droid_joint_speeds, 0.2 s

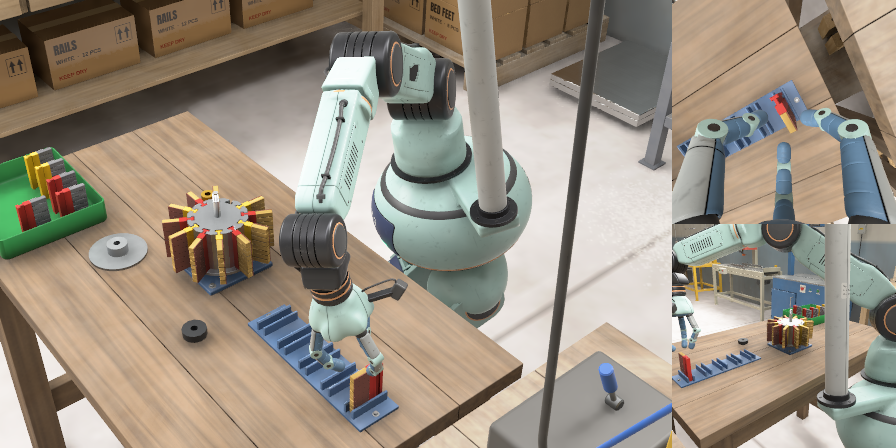R joints -60 46 61 4 77 5, 243 543 115, -26 -3 -96, 56 81 -18, 43, tips 0 -29 147, 26 15 146, -26 15 147. Torso joints 203. Base. Camera 528 1509 1120, -20 -78 -60, -97 25 0

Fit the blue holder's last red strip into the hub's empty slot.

[0.03, 0.07, 0.09, 0.01, -0.19, -0.05, 0.76, 0.000, 0.025, 0.000, -0.017, -0.013, 0.000, 0.020, -0.009, 0.000, 0.000, 0.000, 0.000, 0.00]
